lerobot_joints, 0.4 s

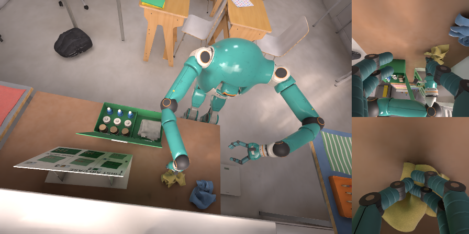R joints 84 44 -44 58 64 -93 -65, 640 -265 43, -1 -1 -100, 0 100 -1, 0, tips 0 -4 144, 12 9 146, -12 4 146. L joints 95 61 -63 98 -70 59 52, 533 34 197, 0 -64 -77, 100 1 0, 49, tips 0 34 146, 12 -33 147, -12 -33 147. Torso joints 391. Base. Camera 799 -416 1028, -45 11 -89, -12 98 18
{"right_j1.pos": 83.7, "right_j2.pos": 44.2, "right_j3.pos": -43.9, "right_j4.pos": 57.6, "right_j5.pos": 64.5, "right_j6.pos": -92.7, "right_j7.pos": -65.0, "right_grip.pos": 0, "right_thumb_x.pos": 0.0, "right_thumb_y.pos": -3.6, "right_thumb_z.pos": 144.0, "right_index_x.pos": 11.5, "right_index_y.pos": 8.8, "right_index_z.pos": 145.5, "right_middle_x.pos": -11.5, "right_middle_y.pos": 4.1, "right_middle_z.pos": 145.9, "left_j1.pos": 95.4, "left_j2.pos": 60.9, "left_j3.pos": -62.7, "left_j4.pos": 97.9, "left_j5.pos": -70.3, "left_j6.pos": 58.9, "left_j7.pos": 52.1, "left_grip.pos": 39, "left_thumb_x.pos": 0.0, "left_thumb_y.pos": 33.6, "left_thumb_z.pos": 145.8, "left_index_x.pos": 11.5, "left_index_y.pos": -33.1, "left_index_z.pos": 146.6, "left_middle_x.pos": -11.5, "left_middle_y.pos": -32.8, "left_middle_z.pos": 146.6, "t1.pos": 391.3, "forward.pos": 0.0, "left.pos": 0.0, "turn_left.pos": 0.0}

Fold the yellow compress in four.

{"right_j1.pos": 83.9, "right_j2.pos": 44.2, "right_j3.pos": -43.8, "right_j4.pos": 58.3, "right_j5.pos": 64.5, "right_j6.pos": -93.3, "right_j7.pos": -64.2, "right_grip.pos": 25, "right_thumb_x.pos": 0.0, "right_thumb_y.pos": -24.6, "right_thumb_z.pos": 145.0, "right_index_x.pos": 11.5, "right_index_y.pos": 23.1, "right_index_z.pos": 146.4, "right_middle_x.pos": -11.5, "right_middle_y.pos": 24.2, "right_middle_z.pos": 147.1, "left_j1.pos": 95.4, "left_j2.pos": 60.9, "left_j3.pos": -62.7, "left_j4.pos": 97.9, "left_j5.pos": -70.3, "left_j6.pos": 58.9, "left_j7.pos": 52.1, "left_grip.pos": 39, "left_thumb_x.pos": 0.0, "left_thumb_y.pos": 33.7, "left_thumb_z.pos": 145.8, "left_index_x.pos": 11.5, "left_index_y.pos": -33.2, "left_index_z.pos": 146.5, "left_middle_x.pos": -11.5, "left_middle_y.pos": -32.8, "left_middle_z.pos": 146.5, "t1.pos": 391.3, "forward.pos": 0.0, "left.pos": 0.0, "turn_left.pos": 0.0}
